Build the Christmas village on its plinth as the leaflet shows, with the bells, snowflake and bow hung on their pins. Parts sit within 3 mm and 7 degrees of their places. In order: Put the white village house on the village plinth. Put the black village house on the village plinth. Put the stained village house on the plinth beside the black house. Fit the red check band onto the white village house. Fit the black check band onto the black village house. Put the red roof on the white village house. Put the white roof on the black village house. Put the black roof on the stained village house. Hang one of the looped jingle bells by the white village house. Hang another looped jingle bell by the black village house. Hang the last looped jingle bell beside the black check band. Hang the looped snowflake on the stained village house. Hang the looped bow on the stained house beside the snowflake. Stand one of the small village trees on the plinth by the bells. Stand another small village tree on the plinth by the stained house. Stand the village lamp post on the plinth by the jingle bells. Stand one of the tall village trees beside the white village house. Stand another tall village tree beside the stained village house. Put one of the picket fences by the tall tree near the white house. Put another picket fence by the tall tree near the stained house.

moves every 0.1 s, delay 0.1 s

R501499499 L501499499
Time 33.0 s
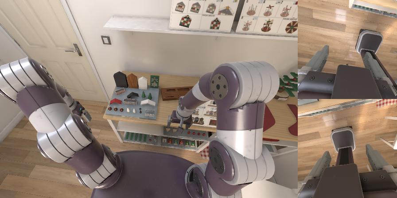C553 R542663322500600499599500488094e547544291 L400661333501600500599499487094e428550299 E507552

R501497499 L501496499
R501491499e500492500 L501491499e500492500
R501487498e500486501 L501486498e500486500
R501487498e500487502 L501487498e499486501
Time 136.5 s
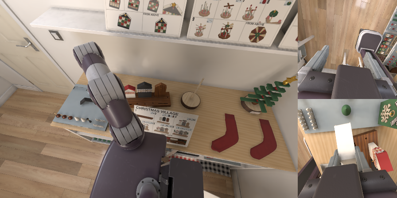C559 R431691367499600500508500600039e449572337 L393659136500600501517499599094e428547162 E420559

R552476517500497499500
R552478518500497499500
R553480518
R553483519500498499500
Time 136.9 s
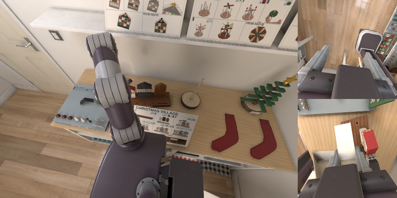C559 R451681374499600500503500600039e463564338 L393659136500600501517499599094e428547162 E420559

R553487521500497499500
R552494525500497499500
R551502527500497499500
R547512529501497499500
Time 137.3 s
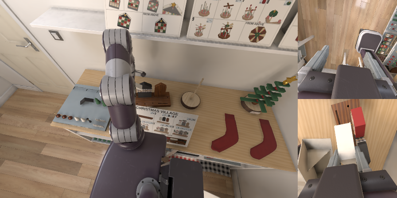C559 R472675383499600500500500600039e476562341 L393659136500600501517499599094e428547162 E420559

R540519529501498499500
R529522522501499499500
R518521514501499499500
R508513506
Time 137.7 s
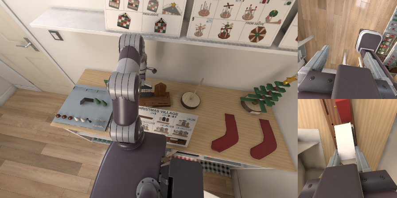C559 R488682393499600499497501600039e485572348 L393659136500600501517499599094e428547162 E420559

hold
hold
R500499499
hold
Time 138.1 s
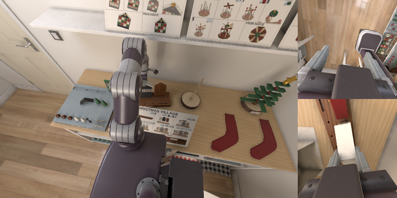C559 R490686395499600500496500600039e486575350 L393659136500600501517499599094e428547162 E420559

R500502500
R500504500499500500500
R499504500
R499504500
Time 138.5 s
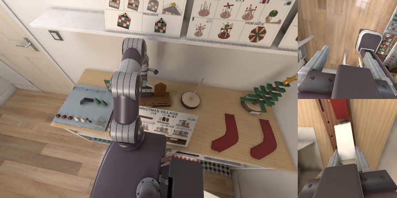C559 R490687395499600500496500600039e486576350 L393659136500600501517499599094e428547162 E420559

R500504500
R501504499
R501504499
R500505499
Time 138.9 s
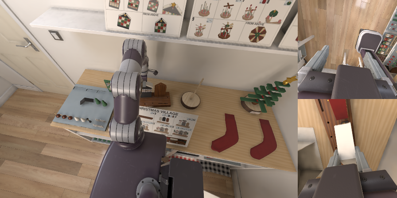C559 R490689395500600499496501600039e486578351 L393659136500600501517499599094e428547162 E420559

R500505499
R500504499
hold
hold
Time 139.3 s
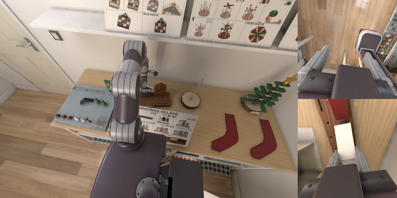C559 R490691395500600499496501600039e486579352 L393659136500600501517499599094e428547162 E420559

R500502500
hold
R500500500
hold
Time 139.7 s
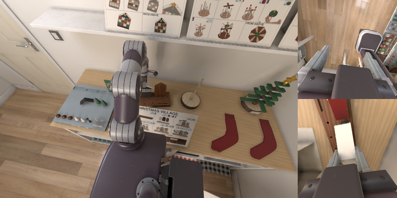C559 R490691396500600499496501600039e486579352 L393659136500600501517499599094e428547162 E420559

hold
hold
R500499499
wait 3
R500499500500500500510
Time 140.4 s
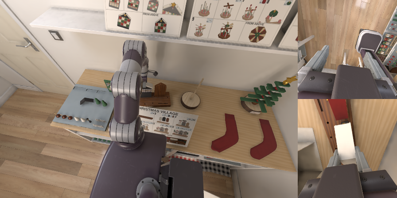C559 R490691395500600499496501600039e486579351 L393659136500600501517499599094e428547162 E420559

R500499500500500500508
hold
hold
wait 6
R500494498
